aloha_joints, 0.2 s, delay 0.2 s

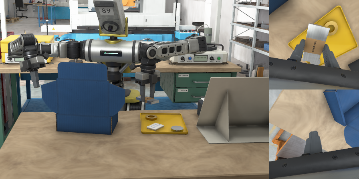R joints 91 68 -74 107 -82 85 -120, 455 -278 1013, 25 25 -93, 29 90 32, 0. L joints 114 51 -109 106 -75 87 -79, 427 227 974, -1 1 -100, -75 66 1, 45. Torso joints 363. Base. Camera 1992 365 1433, -96 -12 -26, -13 99 2
[1.997, 0.890, -1.895, 1.852, -1.311, 1.522, -1.382, 0.41, 1.591, 1.195, -1.287, 1.876, -1.439, 1.491, -2.098, 0.00, 0.363, 0.000, 0.000, 0.000]

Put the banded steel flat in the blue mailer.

[1.967, 0.541, -1.874, 1.673, -1.242, 1.452, -0.867, 0.30, 1.590, 1.197, -1.287, 1.877, -1.438, 1.489, -2.099, 0.00, 0.363, 0.000, 0.000, 0.000]
